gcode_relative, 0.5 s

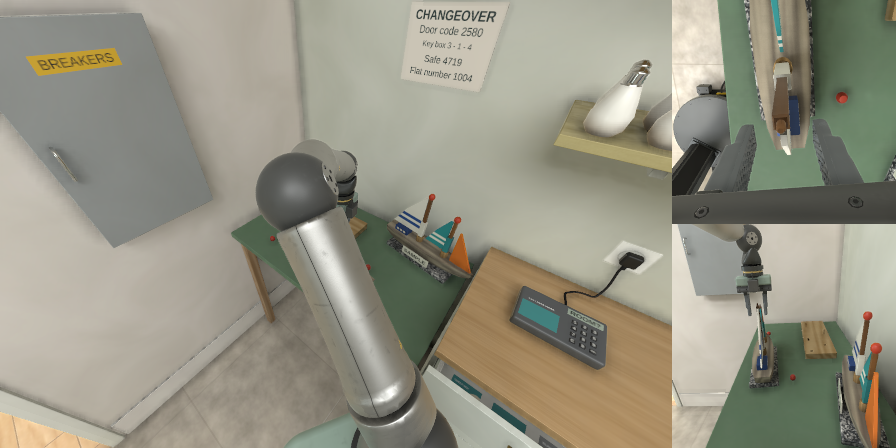R 569 -81 1061, 0 0 -100, 61 -80 0, 44. Head -19 41. Camera 13 123 1607, 71 -24 -66, -32 -95 0

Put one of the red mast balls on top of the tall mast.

G91 G1 X3.6 Y-22.6 Z42.9 A-0.4 B0.0 C2.3 S44.3
